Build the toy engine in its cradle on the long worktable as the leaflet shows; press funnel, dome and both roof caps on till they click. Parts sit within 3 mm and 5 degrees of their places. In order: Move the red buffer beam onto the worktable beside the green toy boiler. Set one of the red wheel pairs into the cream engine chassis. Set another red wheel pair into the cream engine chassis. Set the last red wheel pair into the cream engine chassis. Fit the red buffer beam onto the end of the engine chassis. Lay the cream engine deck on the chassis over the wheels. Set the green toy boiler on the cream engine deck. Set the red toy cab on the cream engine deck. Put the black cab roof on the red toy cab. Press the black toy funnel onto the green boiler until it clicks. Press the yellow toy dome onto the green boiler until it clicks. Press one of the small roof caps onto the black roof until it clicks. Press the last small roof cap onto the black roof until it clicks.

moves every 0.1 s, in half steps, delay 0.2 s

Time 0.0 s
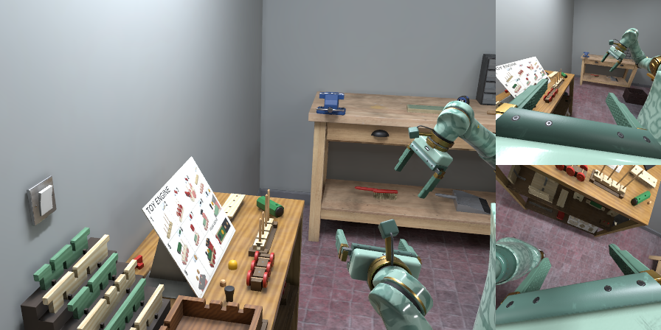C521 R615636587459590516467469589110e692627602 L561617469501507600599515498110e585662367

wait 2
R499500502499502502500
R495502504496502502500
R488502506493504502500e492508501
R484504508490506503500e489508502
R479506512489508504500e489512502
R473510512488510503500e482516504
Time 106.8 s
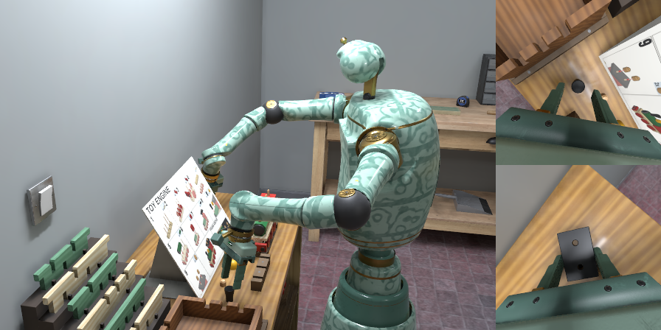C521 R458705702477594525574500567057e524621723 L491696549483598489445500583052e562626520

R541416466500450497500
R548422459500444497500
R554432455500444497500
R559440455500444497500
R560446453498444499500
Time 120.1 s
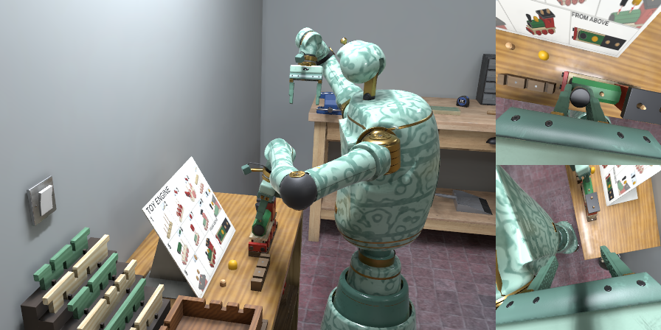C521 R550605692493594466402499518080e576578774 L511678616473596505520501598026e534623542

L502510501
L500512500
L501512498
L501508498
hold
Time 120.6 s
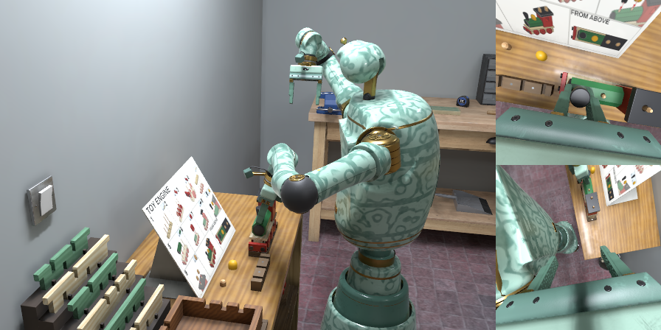C521 R550605692493594466402499518080e576578774 L511682616470595505520501598026e534626541

L500502500
hold
L500500500500502500500
L500490500499506502500
L500480500499514502500
L500482500500522500500
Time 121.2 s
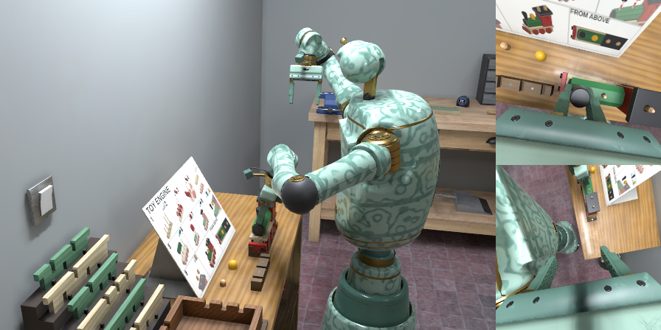C521 R550605692493594466402499518080e576578774 L511682616470595506521501598026e535626541

L503490500501532498500
L502496501500544500500
L500500500500552500500
L502500501500554500500
L502500501500556500500
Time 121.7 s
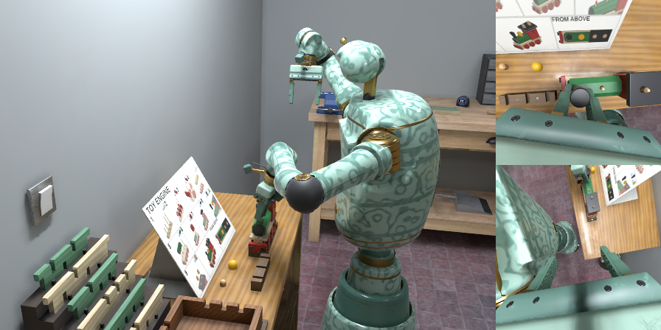C521 R550605692493594466402499518080e576578774 L511679616473595514550501587026e537624538

L500500500500558500500
L500498500501558498500
L502498501501556498500
L503498500500556500500
L503498500500558500500
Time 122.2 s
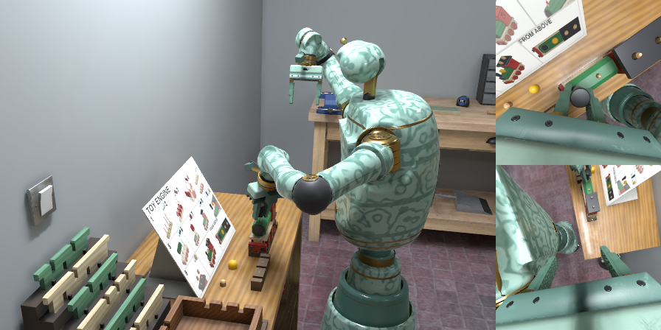C521 R550605692493594466402499518080e576578774 L511679616485595526587501549026e541622533

L500500500500556500500
L500500500500554500500
L502500501500552500500e490486507
L502498501500540500500
L500498500500528500500
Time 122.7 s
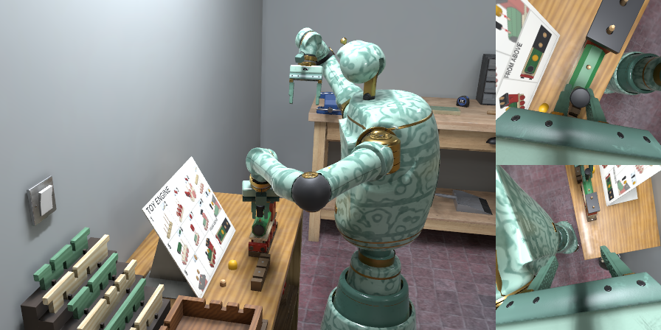C521 R550605692493594466402499518080e576578774 L511679616500595530600500498026e541621534

L501500498500514500500
L503500500
L500500500499500502500
L500498500
hold
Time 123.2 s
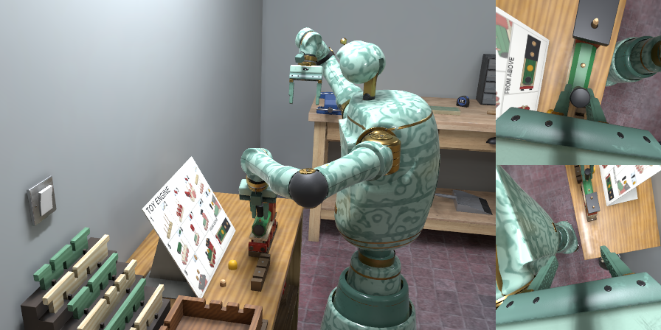C521 R550605692493594466402499518080e576578774 L511679616506595530598500480026e539619535

L503500500
L501506498503500500500
L501512498
L501512498
L500512500
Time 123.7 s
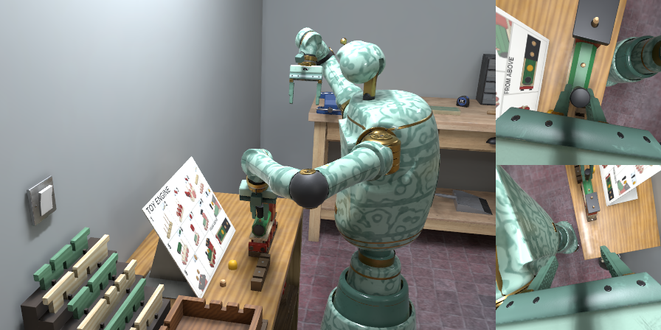C521 R550605692493594466402499518080e576578774 L511680616505595530598501480026e539619535

L500516500
L502520501
L502520501
L502526501
hold
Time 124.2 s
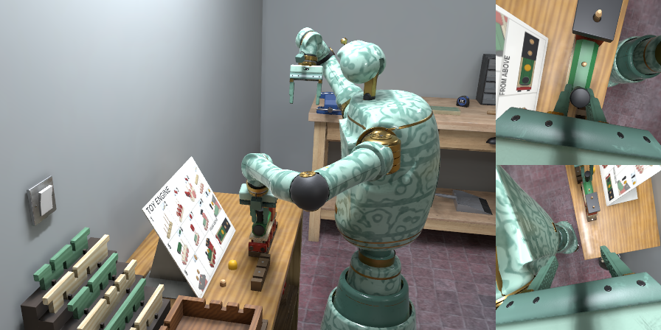C521 R550605692493594466402499518080e576578774 L511683616505595530598501480026e540621535

L501526498
hold
hold
L501516498
L503506500500500497516
L502504501
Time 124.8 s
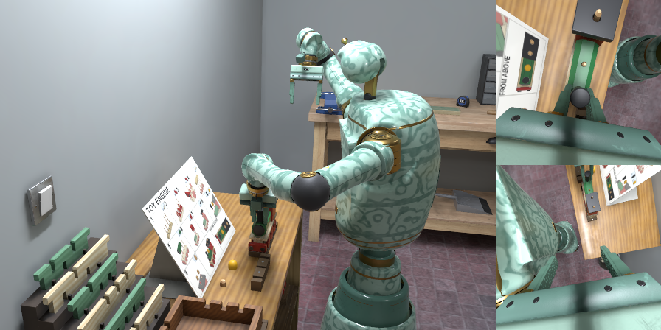C521 R550605692493594466402499518080e576578774 L511683616505595531598502480026e540621535

hold
hold
L501496498
L500490500
L500482503
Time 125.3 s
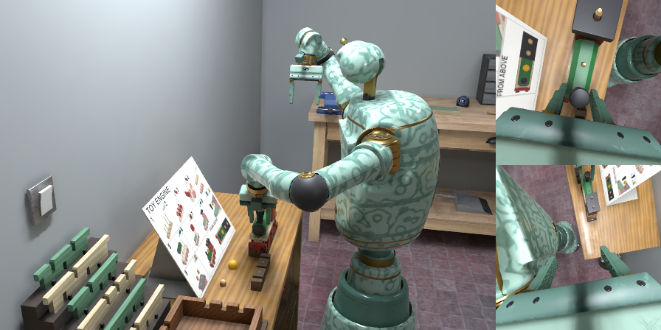C521 R550605692493594466402499518080e576578774 L512683616506595530598500480042e540621535

L502480504
L503482502
hold
L502496501
hold
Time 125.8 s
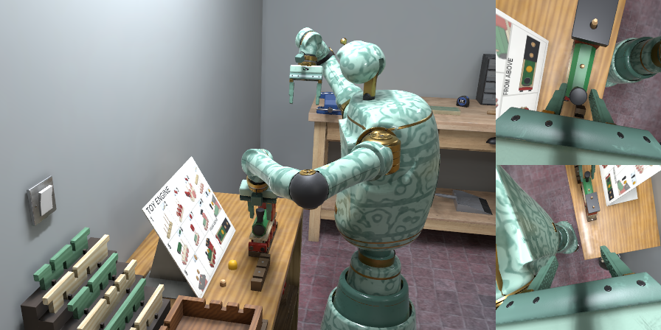C521 R550605692493594466402499518080e576578774 L512679617506595530598501480042e539620535

hold
L500500500500500500460
L498500499500500500460
L498500499500500500472
hold
L500500500
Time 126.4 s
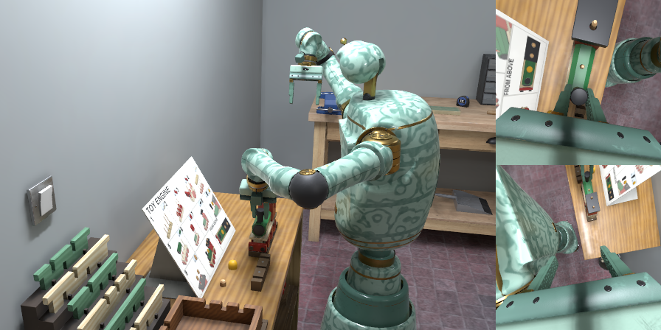C521 R550605692493594466402499518080e576578774 L512679617506595531598500480026e539620535

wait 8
L500508500
L500516500
L500522500
L500526500
hold
L501516498
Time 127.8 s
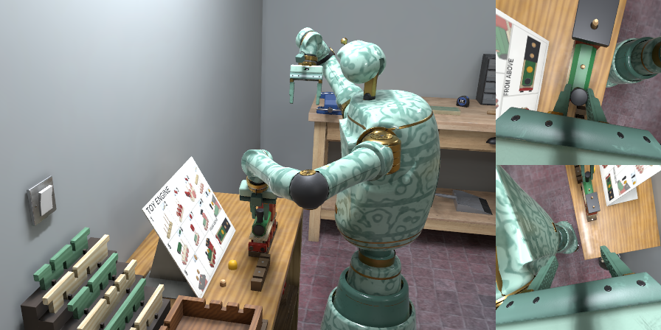C521 R550605692493594466402499518080e576578774 L511680617505595531598501480027e539620535

hold
hold
L501508498
L501502498
L501498498
L501494498
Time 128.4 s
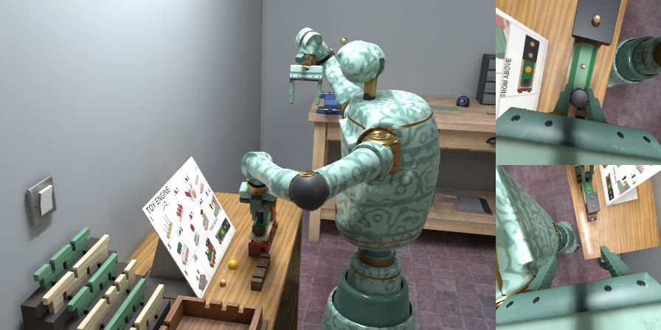C521 R550605692493594466402499518080e576578774 L511682617505595531598501480026e539621535

hold
hold
L500494500
hold
L501494498
hold
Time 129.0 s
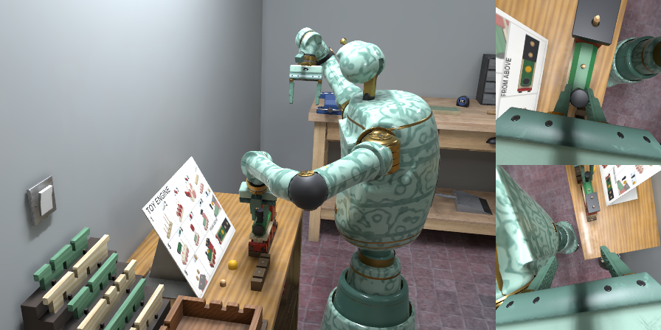C521 R550605692493594466402499518080e576578774 L511681617506595530598500480026e539621535

hold
hold
L501500498
L501502498501500498514
L501502498
hold
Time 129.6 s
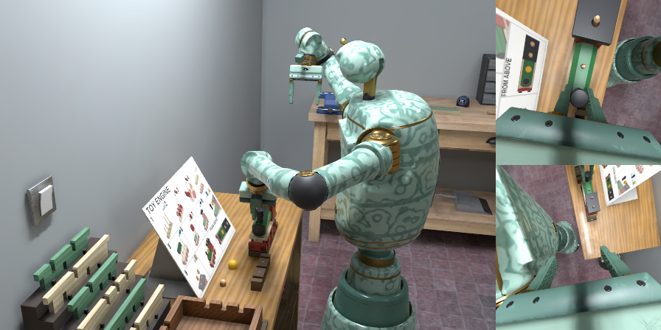C521 R550605692493594466402499518080e576578774 L511681617506595530598500480026e539621535

hold
L500496500
L500478500
L501456498499498502500
L499444492499486502500
L495444484500472500500
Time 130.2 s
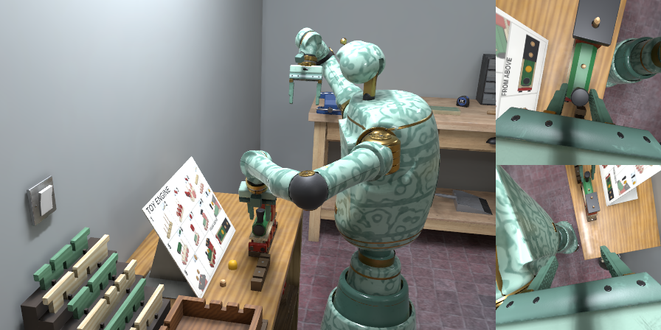C521 R550605692493594466402499518080e576578774 L511679617506595531598500480040e539620535

L489460472498460499500
L486480459498450499512
L484494455500446500500
L482502451500446500500
L480508450498444499500
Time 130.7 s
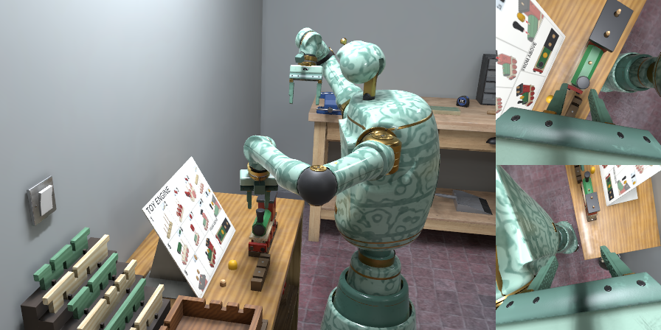C521 R550605692493594466402499518080e576578774 L509668611497595530599500510041e545615530

L480514450498444499500
L480520450498446499500e529502482
L480526450500446500500e525502486
L479532454500446500500
L478542459498446499500
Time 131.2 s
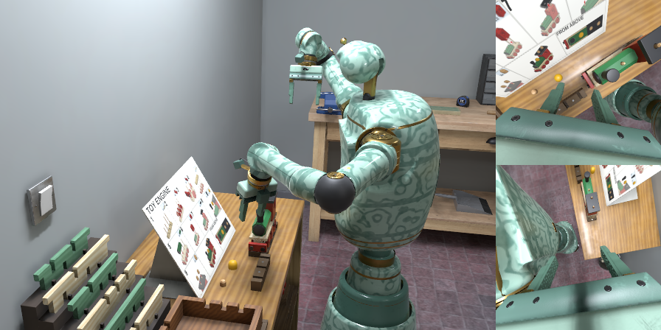C521 R550605692493594466402499518080e576578774 L503671597483595525581499559052e554617524

L474556471498454499500
L476570485500466500500
L477580500499482502500
L478580509499494502500
L483564510
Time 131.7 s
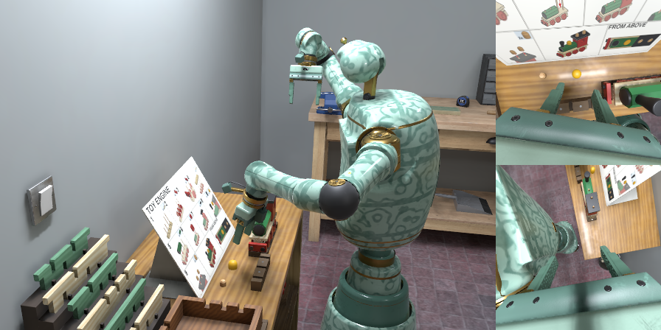C521 R550605692493594466402499518080e576578774 L497685587475596515547499588052e555622523

L490542507
L495520504
hold
hold
hold
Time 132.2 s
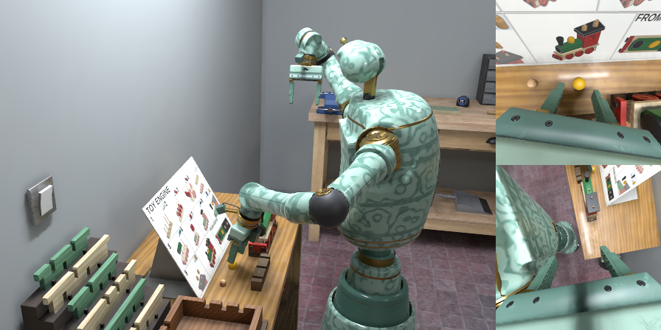C521 R550605692493594466402499518080e576578774 L493700589474596513545500589052e551628527

hold
hold
L502498501
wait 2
L498514503
L494528505
L494532505
L494528505
L495522504
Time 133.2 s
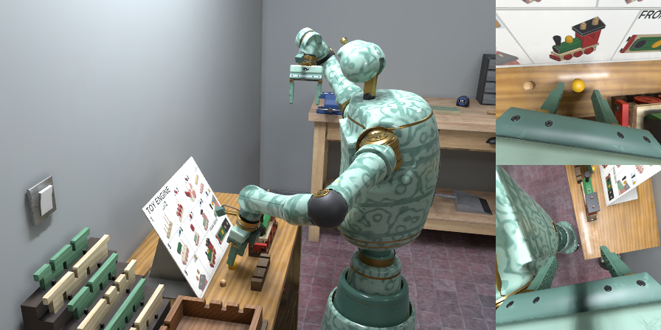C521 R550605692493594466402499518080e576578774 L492703590474596513545500589052e550630528

L496512502
L497506500
hold
hold
L503498500500500500460
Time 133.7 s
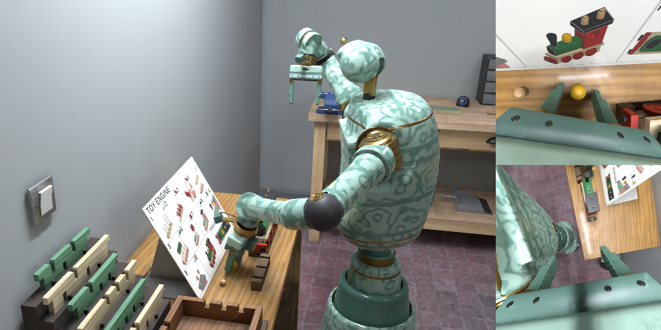C521 R550605692493594466402499518080e576578774 L491708590474596513545500589052e548632530

L503498500500500500460
L500498500500500500460
hold
hold
hold
